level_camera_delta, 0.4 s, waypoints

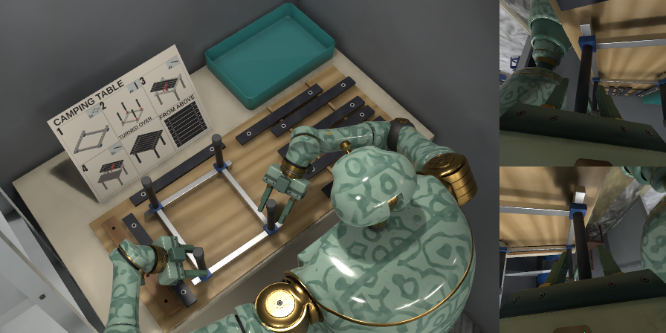R 16 1419 682, -41 68 -60, 85 5 -53, 52. L -170 1418 547, 71 67 21, -24 -6 97, 52. Base. Camera 1557, -3 86 50, 100 3 0

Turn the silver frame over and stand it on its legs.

R487527484451513528500 L516527509511487446500 B500500500
